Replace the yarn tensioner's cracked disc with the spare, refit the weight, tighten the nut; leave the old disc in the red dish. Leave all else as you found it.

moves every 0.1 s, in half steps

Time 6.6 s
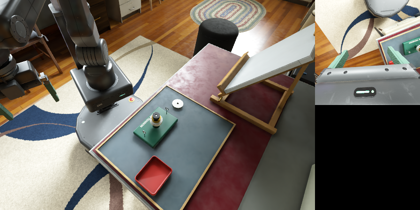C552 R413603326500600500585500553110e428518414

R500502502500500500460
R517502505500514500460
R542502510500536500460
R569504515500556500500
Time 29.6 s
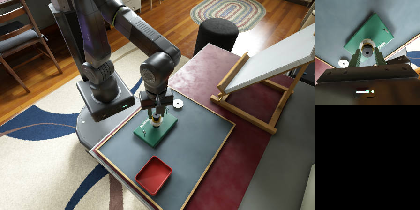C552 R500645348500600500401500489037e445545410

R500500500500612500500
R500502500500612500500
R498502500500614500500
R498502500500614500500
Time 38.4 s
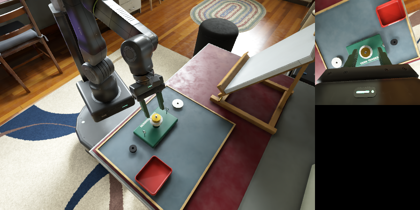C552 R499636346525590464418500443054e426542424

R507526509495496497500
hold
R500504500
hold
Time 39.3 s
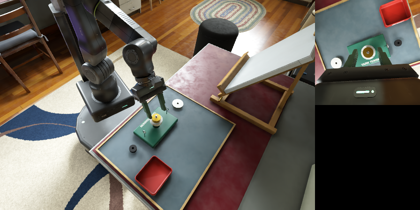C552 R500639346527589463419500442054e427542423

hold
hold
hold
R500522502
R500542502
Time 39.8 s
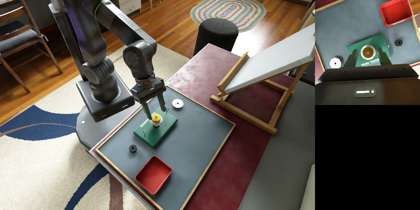C552 R500642347526589463419500442054e428542423

R500546500
R500536500
R500520500
hold
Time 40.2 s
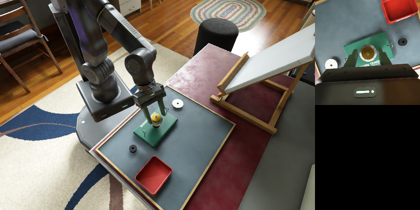C552 R501648346526589463419500442054e432543420

hold
R500502500500500500473
hold
R500504500
hold
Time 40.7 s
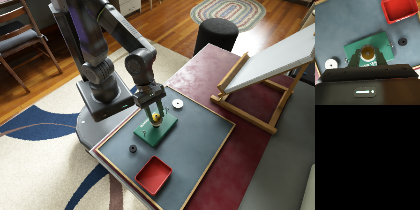C552 R501648346526589463419500442039e432543420

hold
hold
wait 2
R498486500
R498470500
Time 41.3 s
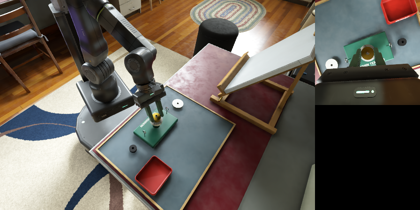C552 R500646346526589463419500442034e432543420

R500460500
R504460501
R520472501500496500500
R540486500500494500500
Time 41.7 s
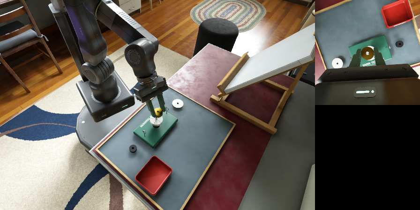C552 R503639347527589464420500441034e428542423

R567512500500490500500
R585532501500488500500
R591546500500486500500
R589552500500486498500
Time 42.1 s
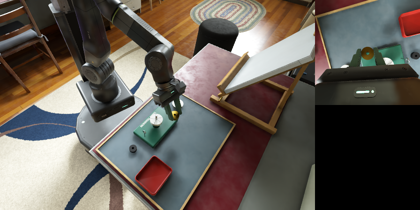C552 R521645347530589466425500434034e441544416

R585560501500486498500
R577564502500488498500
R559564501500490498500
R538558500500490498500
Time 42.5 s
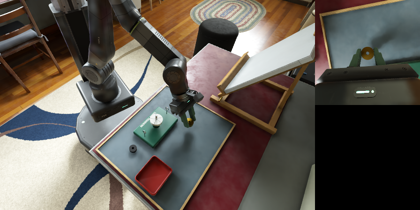C552 R535657347532589468430500428034e459548409

R518546499
R504534501500498500512
R498518502
hold
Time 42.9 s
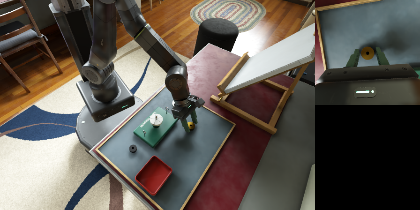C552 R537664347533589469432500426046e465550406

R498502500
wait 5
R498500500
hold
hold
hold
R494474501500502500500
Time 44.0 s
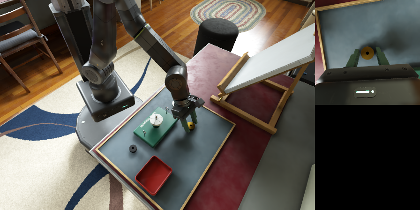C552 R537664347533589469432500427046e465550406

R484448501500504500522
R462432502500508500500
R439430499500512500500
R425432500500514500500
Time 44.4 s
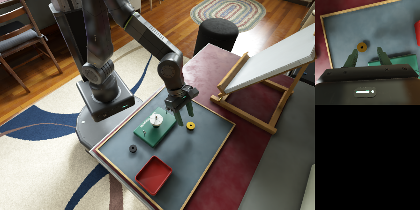C552 R528649347531589467427500431065e452546411

R417440499500512500500
R411448500500512500500
R409454500500514500500
R415468501500512500500
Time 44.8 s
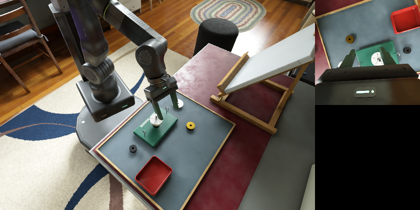C552 R512639347529589465422501437068e434543419

R427482499500510500500
R451504500500508502500
R476518500
R492518499
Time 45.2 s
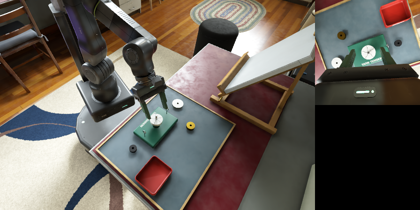C552 R500639347527589463419500442068e427542423

hold
hold
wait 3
R502504498
hold
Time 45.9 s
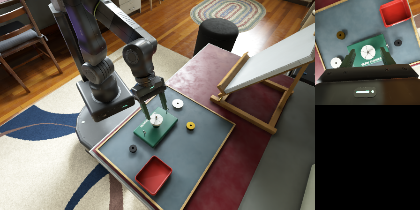C552 R501639346526589463419500442068e427542423

hold
hold
R500520502
R500538502
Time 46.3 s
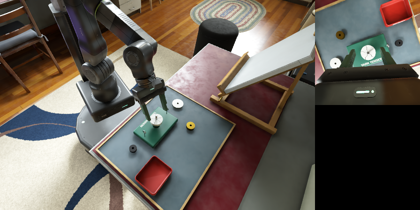C552 R501642347526589463419500442068e428542423

R500546502
R500542500
R500536500
R500528500
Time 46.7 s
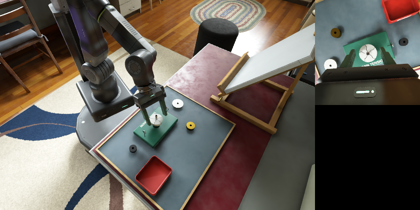C552 R501650347526589463419500442068e433543419

R500516500
hold
hold
R498502502500500500476
hold
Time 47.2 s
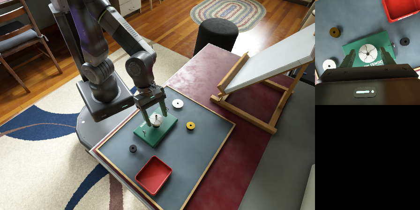C552 R501651347526589463419500442068e434543419

R500502500
hold
hold
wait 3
R500480500
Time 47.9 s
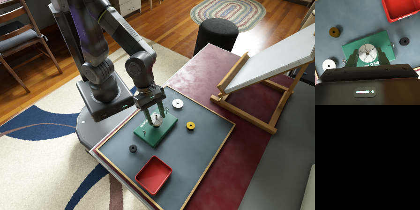C552 R501651346526589463419500442049e434543419

R500458500
R500446502
R500450498
R498462476500504500500
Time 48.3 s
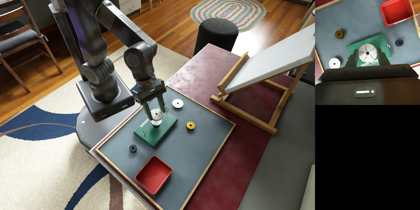C552 R501641346526589463419500442049e428542422

R496478450500508500500
R496498422500512500500
R493514402500514500500
R491524394498514500500
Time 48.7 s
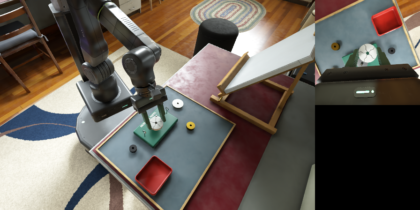C552 R500639331524589462415501448049e436543416

R491528394498514500500
R492532396498514500500
R492538398498516500500
R491544404498514500500
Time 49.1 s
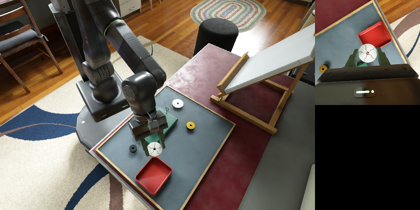C552 R498646309519589459410500457049e447547401

R493546416498514500500
R495544444
R498538472500506498500
R498520490
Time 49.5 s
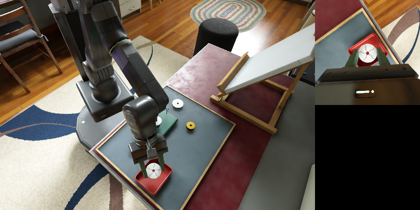C552 R498654297517589458407500463049e454551389

hold
R500500502
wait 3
R498500502
hold
R498500502
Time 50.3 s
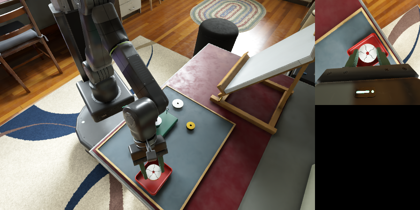C552 R498655296517589458407501464049e455552389

hold
hold
R503518504
R503534506
R503540504
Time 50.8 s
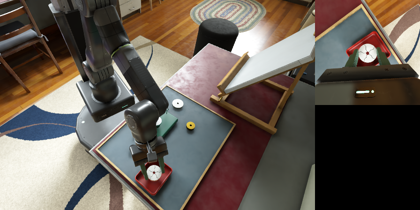C552 R498660296517589458407501464049e456553387

R500536502498500502511
R500522502
R498508502500500500500
R498502502
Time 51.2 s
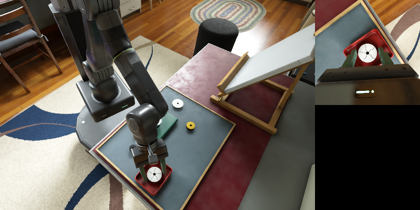C552 R498663296516589458407500464060e458554385

hold
hold
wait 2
R500482502
R501462508500498500508
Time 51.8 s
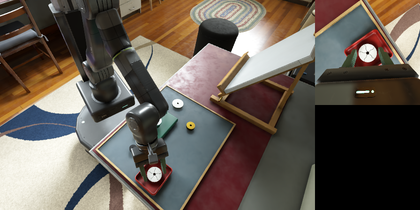C552 R498661297516589458407500464060e457554386

R509452533500492500500
R522456561500484500500
R531460584500480500500
R533466594500480500500
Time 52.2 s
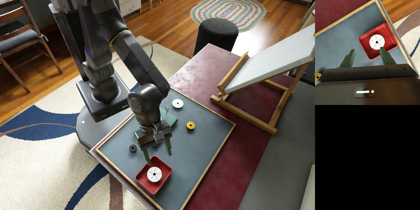C552 R503652310521589460411500454068e452549397

R534470598500480500500
R534474600500478500500
R536476602500478500500
R536480602502478500500
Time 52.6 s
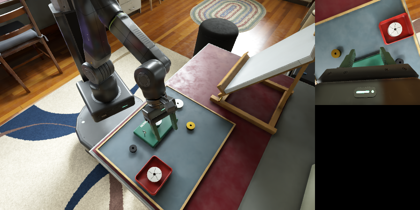C552 R511646332526589463419499441068e445545410

R537484604502478500500
R537488604502478500500
R537492604500478498500
R537498604502480498500
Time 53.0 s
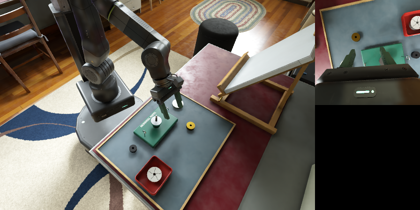C552 R518643354532589467430499429068e437543418

R535508604502480500500
R536520602502478500500
R533540592502478500500
R526556575500480500500
